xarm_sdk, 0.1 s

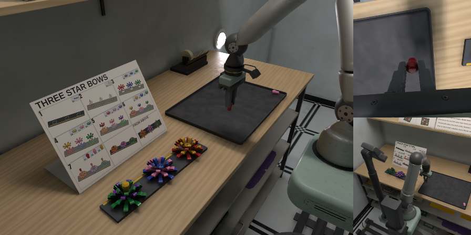R 434 -11 931, -1 -1 -100, 8 100 -1, 19. Camera 50 863 1455, 49 -68 -53, -81 -59 0
arm.set_servo_cartesian([434.0, -10.8, 931.2, -179.6, -0.3, 175.5])
arm.set_gripper_position(151)

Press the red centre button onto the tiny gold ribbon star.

arm.set_servo_cartesian([444.1, 38.7, 931.3, -179.8, -0.2, 175.6])
arm.set_gripper_position(4)
